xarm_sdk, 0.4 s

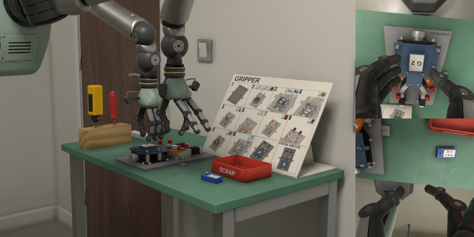R 440 -260 144, -1 0 -100, 15 -99 -1, 35, tips 0 -27 145, 23 102 129, 0 26 147, -23 102 129. L 489 -75 97, -1 0 -100, 5 100 0, 48, tips 0 34 145, 23 -32 147, 0 -32 147, -23 -32 147. Base. Camera -473 -1365 414, 63 76 -17, 77 -64 0
right.set_servo_cartesian([440.3, -260.5, 144.1, -179.7, 0.3, 8.3])
right.set_gripper_position(234)
right.move_thumb(0.0, -26.8, 144.6)
right.move_index(23.0, 102.4, 129.0)
right.move_middle(0.0, 25.6, 146.5)
right.move_ring(-23.0, 102.4, 129.0)
left.set_servo_cartesian([488.8, -75.0, 97.0, 180.0, -0.4, 177.3])
left.set_gripper_position(326)
left.move_thumb(0.0, 34.1, 145.2)
left.move_index(23.0, -32.2, 146.5)
left.move_middle(0.0, -31.9, 146.5)
left.move_ring(-23.0, -32.5, 146.7)
base.move(0.0, 0.0, 0.0)

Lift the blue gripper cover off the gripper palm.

right.set_servo_cartesian([440.2, -260.5, 144.1, -179.7, 0.4, 8.4])
right.set_gripper_position(235)
right.move_thumb(0.0, -27.4, 145.1)
right.move_index(23.0, 102.8, 128.6)
right.move_middle(0.0, 25.3, 147.0)
right.move_ring(-23.0, 102.8, 128.6)
left.set_servo_cartesian([488.2, -73.1, 90.8, 179.9, -0.4, 177.3])
left.set_gripper_position(291)
left.move_thumb(0.0, 29.5, 144.2)
left.move_index(23.0, -30.7, 146.5)
left.move_middle(0.0, -29.7, 146.1)
left.move_ring(-23.0, -29.8, 146.2)
base.move(-0.1, 0.0, 0.0)
